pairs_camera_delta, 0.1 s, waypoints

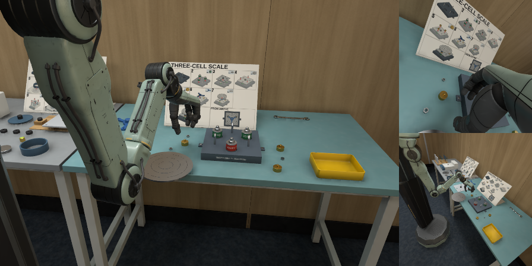R -56 -25 1061, 3 88 47, 59 -40 70, 51, tips 19 21 148, 31 91 150, 8 91 150, -13 48 79. Base. Camera 1405, 0 -90 -44

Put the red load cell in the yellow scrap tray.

position x=+75 y=+7 z=-11 rotation rx=-0.1 ry=-1.5 rz=-0.6 grip=+1 thumb thumb_x=+0 thumb_y=+0 thumb_z=+0 index index_x=+0 index_y=+0 index_z=+0 middle middle_x=+0 middle_y=+0 middle_z=+0 ring ring_x=+0 ring_y=+0 ring_z=+0 | base forward=+0 left=+0 turn_left=+0.0
